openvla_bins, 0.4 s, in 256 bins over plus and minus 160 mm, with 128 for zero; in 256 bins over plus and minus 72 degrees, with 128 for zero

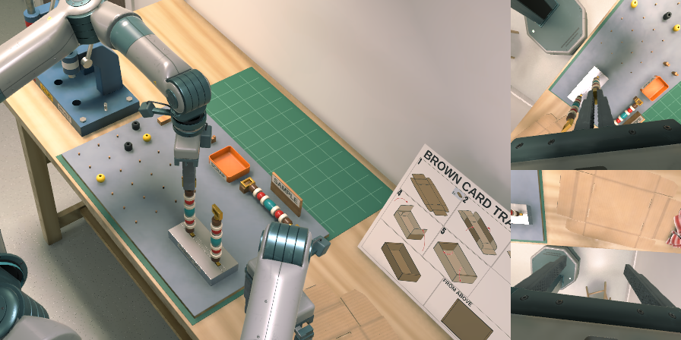R 31 292 1376, -6 68 74, 54 64 -54, 128. L -140 25 1682, -5 67 74, 3 -74 67, 7. Base. Camera 1480, 5 -67 -74

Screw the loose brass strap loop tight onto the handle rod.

128 128 128 128 128 128 255 128 128 128 128 128 128 81 128 128 128
